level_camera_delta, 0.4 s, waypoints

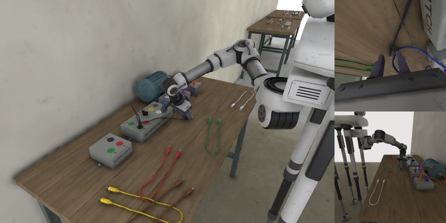R 103 611 974, 39 87 31, -62 -1 79, 30. Base. Camera 646, 0 52 86, 100 0 0

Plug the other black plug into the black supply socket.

R503504505498525500496
